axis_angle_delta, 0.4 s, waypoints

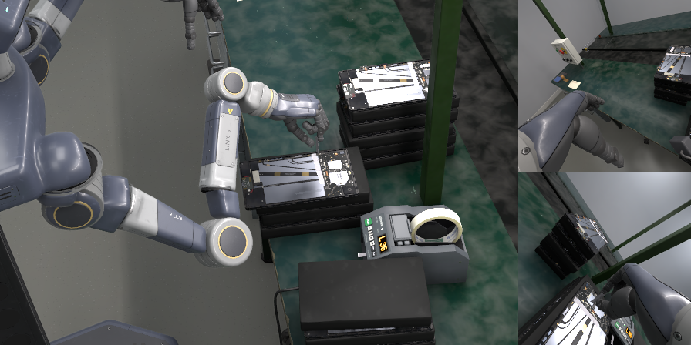R 589 -122 181, 24 -28 -93, 96 -6 27, 0, tips 15 36 125, 16 57 125, 6 43 74, -10 40 66, -21 39 60. L 469 141 335, 11 -20 -97, -78 -63 4, 96, tips 15 12 123, 21 -106 124, 4 -106 125, -13 -107 122, -28 -104 102. Camera 18 -1316 1386, 25 67 -70, 91 -41 -7

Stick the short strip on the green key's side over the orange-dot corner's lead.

right position: -0.7 1.1 -0.4; rotation: 0.74 0.06 -0.67 15.3; thumb: 0.0 0.0 0.0; index: 0.0 0.1 0.0; middle: 0.0 0.0 0.0; ring: 0.0 0.0 0.0; little: -0.1 0.1 -0.1
left position: 0.0 0.0 0.0
